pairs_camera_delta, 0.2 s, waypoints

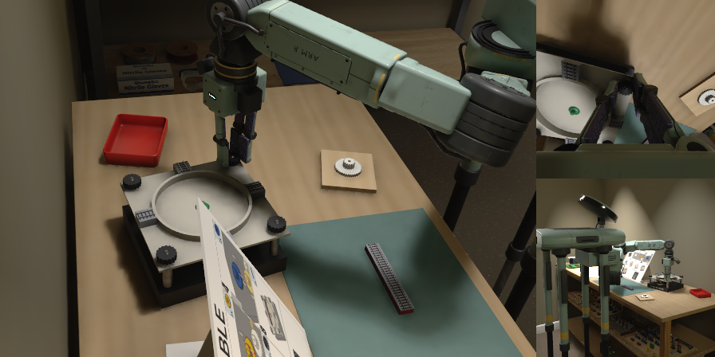R -60 -44 996, -7 77 63, 75 -37 55, 24. Base. Camera 703, 7 -77 -63

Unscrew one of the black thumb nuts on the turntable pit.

position x=+1 y=+1 z=-1 rotation rx=+2.2 ry=-22.4 rz=-18.2 grip=-24 | base forward=+0 left=+0 turn_left=+0.0
